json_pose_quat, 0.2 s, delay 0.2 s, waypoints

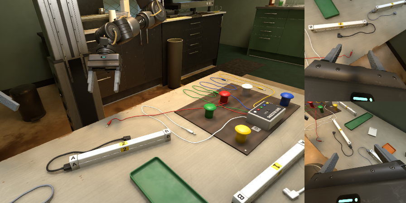R 423 -355 187, 71 47 -52, 68 -66 33, 110. L 404 -65 138, 50 -48 -72, -69 -72 0, 80. Base. Camera 956 -296 407, -67 54 -50, 65 76 -4
{"right": {"position": [0.423, -0.355, 0.187], "rotation": [0.044, -0.770, -0.410, -0.487], "gripper": 0.110}, "left": {"position": [0.404, -0.065, 0.138], "rotation": [0.140, 0.861, -0.346, 0.345], "gripper": 0.080}, "base": [0.000, 0.000, 0.000]}

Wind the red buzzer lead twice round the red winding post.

{"right": {"position": [0.424, -0.355, 0.187]}, "left": {"position": [0.404, -0.065, 0.137], "rotation": [0.141, 0.861, -0.345, 0.347], "gripper": 0.110}}
